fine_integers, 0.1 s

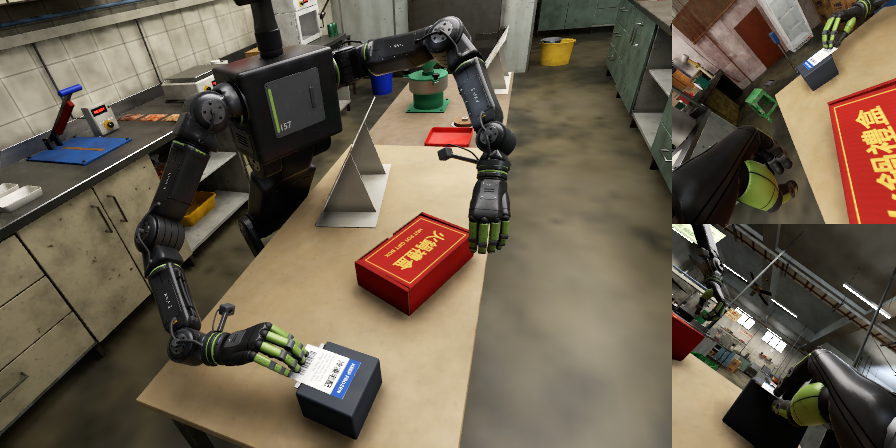R 537 -353 858, 66 53 -53, 40 34 85, 2, tips 15 39 125, 21 55 126, 4 56 125, -12 53 123, -28 54 109. L 609 81 912, 4 -7 -100, -51 86 -8, 15, tips 15 -32 124, 21 -62 125, 4 -62 125, -12 -62 121, -28 -64 109. Base. Camera 990 -510 1455, -70 44 -56, 61 78 -14
53653,-35334,85785,10396,21900,12158,208,1512,3851,12545,2112,5497,12624,429,5620,12541,-1246,5269,12251,-2808,5372,10920,60908,8066,91170,-8288,30072,-1236,1547,1495,-3156,12444,2069,-6191,12501,386,-6215,12500,-1227,-6234,12139,-2782,-6430,10937,0,0,0

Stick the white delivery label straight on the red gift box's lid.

53716,-35286,85708,10408,21911,12151,0,1611,5346,11994,2060,4849,12312,428,4947,12400,-1248,4914,12104,-2798,5009,10915,60914,8066,91160,-8288,30078,-1250,1561,1505,-3125,12452,2067,-6197,12500,389,-6136,12482,-1226,-6223,12137,-2776,-6426,10939,11,-3,-1
